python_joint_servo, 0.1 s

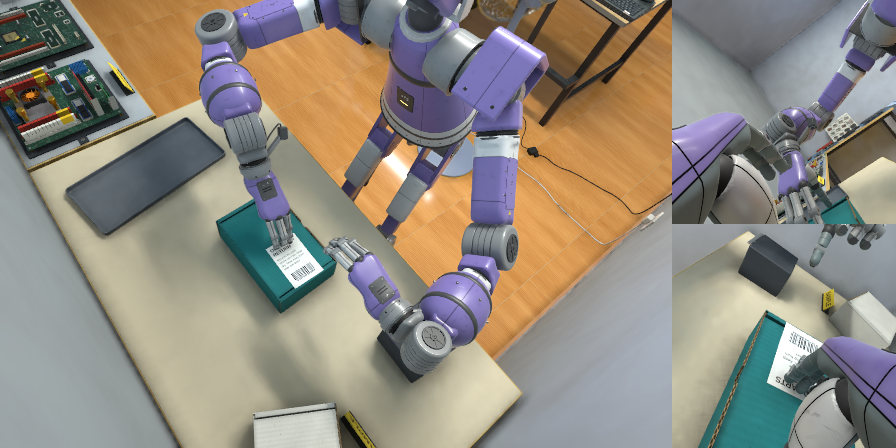R joints 93 36 -78 104 79 -60 -9, 472 -10 92, -1 -5 -100, 29 96 -5, 96, tips 15 -12 123, 21 106 124, 4 103 125, -13 107 121. L joints 62 38 -14 71 127 -100 -75, 474 194 193, -10 -73 -67, 9 67 -74, 68, tips 15 -5 124, 21 -88 125, 4 -88 125, -13 -89 122. Torso joints 454. Base. Camera 799 361 960, -42 -27 -87, -68 73 10
right.servo_j([1.622, 0.633, -1.358, 1.807, 1.379, -1.039, -0.163])
right.gripper.move(0.096)
right.move_thumb(0.015, -0.012, 0.123)
right.move_index(0.021, 0.106, 0.124)
right.move_middle(0.004, 0.103, 0.125)
right.move_ring(-0.013, 0.107, 0.121)
left.servo_j([1.080, 0.664, -0.238, 1.242, 2.213, -1.748, -1.312])
left.gripper.move(0.068)
left.move_thumb(0.015, -0.005, 0.124)
left.move_index(0.021, -0.088, 0.125)
left.move_middle(0.004, -0.088, 0.125)
left.move_ring(-0.013, -0.089, 0.122)
torso.move(0.454)
base.move(0.000, 0.000, 0.000)

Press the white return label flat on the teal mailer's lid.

right.servo_j([1.630, 0.589, -1.369, 1.776, 1.371, -1.061, -0.145])
right.move_thumb(0.015, -0.011, 0.123)
right.move_middle(0.004, 0.108, 0.126)
left.servo_j([1.084, 0.664, -0.238, 1.237, 2.213, -1.750, -1.313])
left.move_middle(0.004, -0.089, 0.125)
left.move_ring(-0.012, -0.088, 0.121)
